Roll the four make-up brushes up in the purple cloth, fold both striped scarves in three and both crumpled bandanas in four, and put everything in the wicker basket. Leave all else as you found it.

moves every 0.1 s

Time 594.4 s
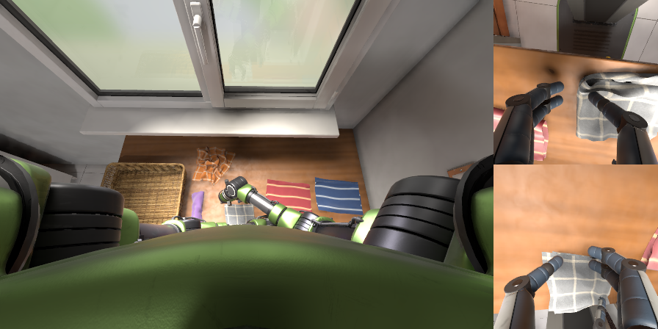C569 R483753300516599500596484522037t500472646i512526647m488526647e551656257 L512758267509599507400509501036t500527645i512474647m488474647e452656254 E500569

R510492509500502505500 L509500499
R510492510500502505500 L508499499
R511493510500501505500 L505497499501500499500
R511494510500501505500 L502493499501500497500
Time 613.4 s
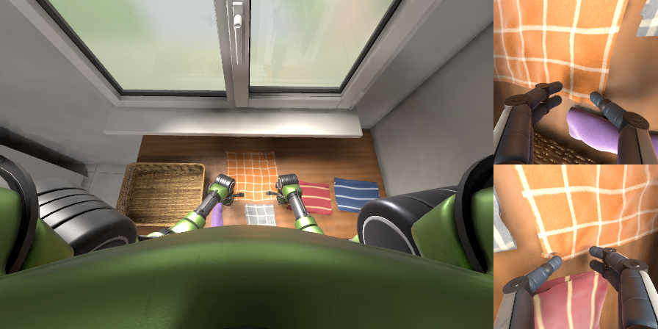C568 R545760313500594535501465594040t500471645i512528647m488528647e558655238 L476760311500594534499534406040t500530645i512472647m488472647e440656245 E500569

R500502491 L497501492t500502501
hold
hold
hold
hold
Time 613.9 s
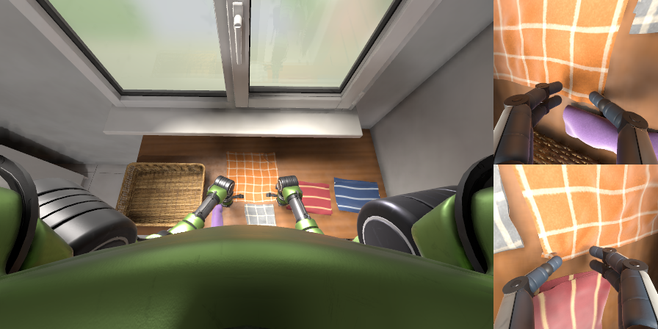C568 R545760311500594535501465594040t500471645i512528647m488528647e558655237 L475760310500594534499534406040t500529646i512472647m488472647e439656243 E500569

R500497499500500500500t500492501i500502500m500502500 L499496500t500505500i500498500m500498500
R500492500 L499491500t500506500
R500485502499500500500t500493501 L500484502499500500500
R500481505498500500500t500499500 L501481504498500500500t500499500
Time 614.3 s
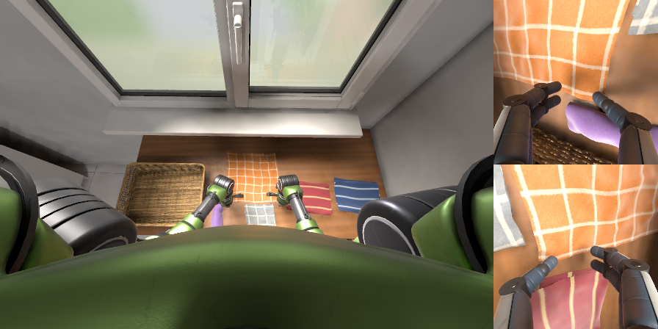C569 R545756311500594534501466594049t500463646i512530647m488530647e558655236 L475756310500594533499533406047t500534646i512471647m488470647e438656242 E500569

R499484509497500500500t500504499 L502484509497500500500
R498489513495500500500t500505499 L502490513495500500500
R497494518494500500500 L502494520494500500500
R495496523493500500500t500502500 L503496525493500500500
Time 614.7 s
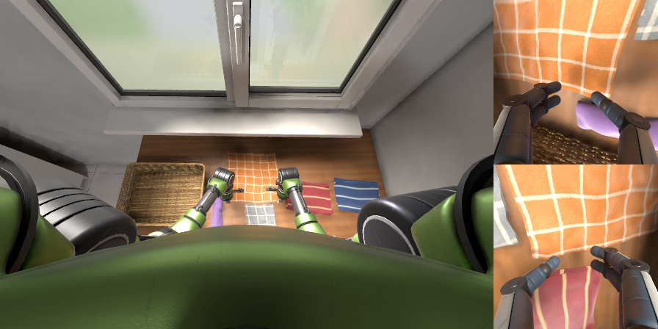C568 R545753316500596528501472596045t500468646i512530647m488530647e557655240 L476753315500596528499528404045t500532646i512470647m488470647e441656246 E500569

R494497527493500500500 L503497531493500500500
R492497529493500500500t500501500 L504498533493500500500
R492498528493500500500 L504498532493500500500
R492499527493500500500 L504499531493500500500
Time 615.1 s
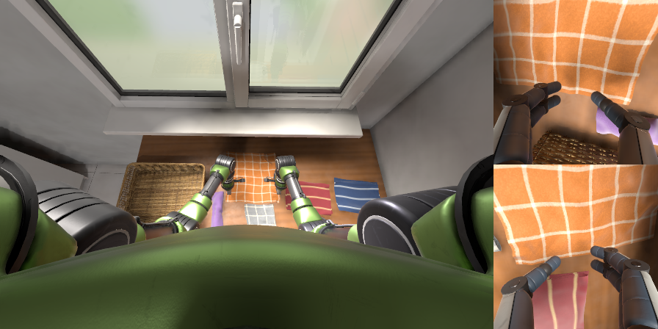C569 R542752325500598520501480598044t500469646i512530647m488530647e555656253 L477752325500598520499520402044t500532646i512470647m488470647e447656258 E500569

R493501526492500500500 L503501529492500501500
R493503525492500500500 L503504528492500501500
R494506523492500500500 L503506525492500500500
R494508521493500500500 L503507523493500500500
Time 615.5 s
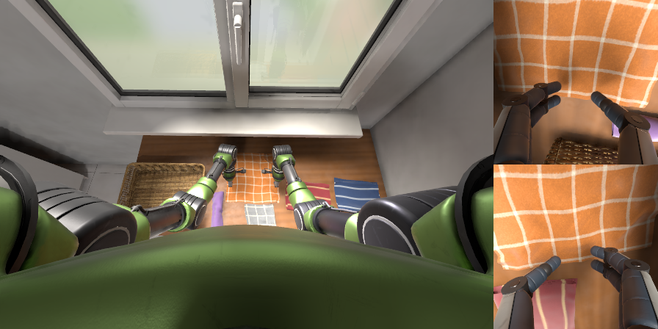C569 R540754333500599511501489599044t500469646i512530647m488530647e552655268 L478754334500599510499510401044t500532646i512470647m488470647e452654274 E500569

R495507517494500500500 L502507519494500500500
R496505513496500500500 L501505514496500500500
R498502507497500500500
L500500502499500500500
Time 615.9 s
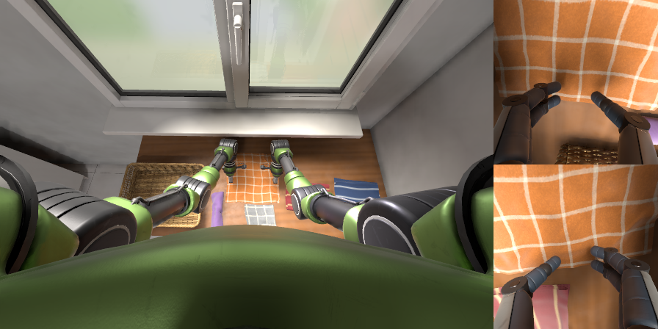C569 R539756337500600506501494600044t500469646i512530647m488530647e550652279 L479756339500600506499506400044t500532646i512470647m488470647e456650285 E500569

hold
hold
L500500499
hold
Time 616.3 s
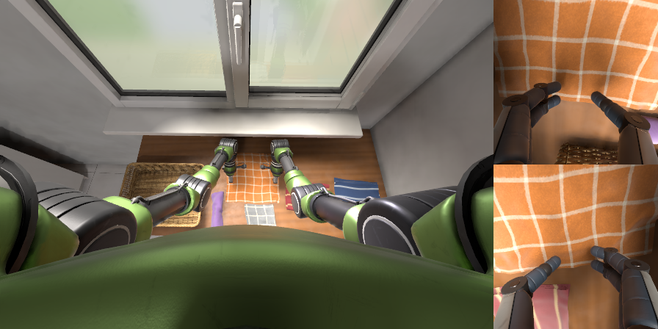C569 R539756338500600505501495600044t500469646i512530647m488530647e550652281 L479756339500600505499505400044t500532646i512470647m488470647e456649287 E500569

hold
hold
R500502498 L500502499500501500500
R500505497499501500500 L500505498499501500500
